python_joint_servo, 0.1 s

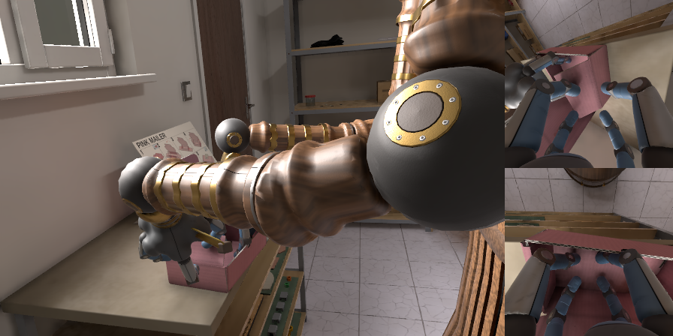R joints -80 4 55 96 -6 -91 -23, 537 -20 24, 12 0 -99, 68 73 8, 52, tips 0 -35 179, 34 -4 179, 0 36 179, -36 0 179. L joints -96 -42 66 100 75 -53 -44, 563 145 102, 19 -68 -71, -43 59 -68, 70, tips 0 45 179, 37 2 176, 0 -45 179, -45 0 179. Torso joints 578. Base. Camera 202 806 454, 29 -92 -25, -96 -28 -8
right.servo_j([-1.388, 0.067, 0.959, 1.667, -0.105, -1.591, -0.402])
right.gripper.move(0.052)
right.move_thumb(0.000, -0.035, 0.179)
right.move_index(0.034, -0.004, 0.179)
right.move_middle(0.000, 0.036, 0.179)
right.move_ring(-0.036, 0.000, 0.179)
left.servo_j([-1.675, -0.730, 1.151, 1.751, 1.314, -0.923, -0.764])
left.gripper.move(0.070)
left.move_thumb(0.000, 0.045, 0.179)
left.move_index(0.037, 0.002, 0.176)
left.move_middle(0.000, -0.045, 0.179)
left.move_ring(-0.045, 0.000, 0.179)
torso.move(0.578)
base.move(0.000, 0.000, 0.000)

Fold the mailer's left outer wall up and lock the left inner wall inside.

right.servo_j([-1.397, 0.053, 0.954, 1.661, -0.099, -1.563, -0.385])
right.gripper.move(0.056)
right.move_thumb(0.000, -0.040, 0.181)
right.move_index(0.039, -0.003, 0.181)
right.move_middle(0.000, 0.036, 0.178)
left.servo_j([-1.721, -0.681, 1.236, 1.656, 1.360, -1.047, -0.736])
left.move_index(0.049, -0.003, 0.181)
left.move_middle(0.000, -0.045, 0.178)
torso.move(0.577)
